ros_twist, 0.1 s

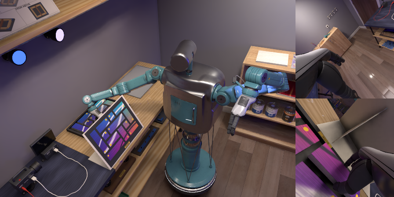R 462 -506 48, 24 4 -97, -17 98 0, 28, tips 15 17 124, 16 76 125, 6 44 63. L 386 416 511, 0 0 -100, -100 0 0, 96, tips 15 12 123, 21 -106 124, 4 -106 125. Base. Camera 1155 610 1271, -58 -52 -63, -61 79 -9

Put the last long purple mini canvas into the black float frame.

right_twist: {linear: {x: 0.007, y: 0.001, z: -0.023}, angular: {x: 0.05, y: -0.03, z: -0.09}}
right_gripper: {position: 0.013}
right_thumb: {thumb_x: 0.000, thumb_y: 0.000, thumb_z: 0.000}
right_index: {index_x: 0.000, index_y: 0.000, index_z: 0.000}
right_middle: {middle_x: 0.000, middle_y: 0.000, middle_z: 0.000}
left_twist: {linear: {x: 0.000, y: 0.000, z: 0.000}, angular: {x: 0.00, y: 0.00, z: 0.00}}
left_gripper: {position: 0.096}
left_thumb: {thumb_x: 0.000, thumb_y: 0.000, thumb_z: 0.000}
left_index: {index_x: 0.000, index_y: 0.000, index_z: 0.000}
left_middle: {middle_x: 0.000, middle_y: 0.000, middle_z: 0.000}
cmd_vel: {linear: {x: 0.000, y: 0.000}, angular: {z: 0.00}}
